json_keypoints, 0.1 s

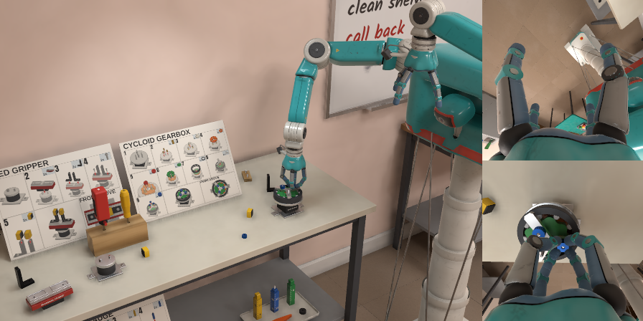R 417 -416 100, 0 0 -100, -71 70 0, 11, tips 0 -12 122, 13 0 122, 0 13 122, -12 0 122. L 409 92 607, 0 0 -100, 0 -100 0, 126, tips 0 73 123, 73 0 123, 0 -73 123, -73 0 123. Base. Camera 1551 1070 1151, -47 -76 -45, -85 53 -1
{"right": {"points": [416.9, -415.4, 220.4, 428.0, -426.7, 100.5, 405.7, -404.7, 100.4], "thumb": [0.0, -11.5, 121.8], "index": [12.6, 0.0, 121.8], "middle": [0.0, 13.1, 121.6], "ring": [-12.4, 0.0, 121.5]}, "left": {"points": [409.6, 92.3, 727.0, 409.3, 19.3, 606.9, 409.4, 165.4, 607.0], "thumb": [0.0, 72.7, 123.1], "index": [72.8, 0.0, 123.1], "middle": [0.0, -72.8, 123.1], "ring": [-72.8, 0.0, 123.1]}, "base": [0.0, 0.0, 0.000]}

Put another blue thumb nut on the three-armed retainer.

{"right": {"points": [415.9, -414.8, 220.0, 418.6, -424.5, 100.0, 412.6, -405.4, 100.0], "thumb": [0.0, 5.5, 110.8], "index": [-9.8, 0.0, 107.3], "middle": [2.0, -11.8, 104.7], "ring": [6.7, 0.0, 109.5]}, "left": {"points": [409.2, 92.4, 727.1, 409.0, 19.4, 607.1, 409.0, 165.5, 607.2]}}
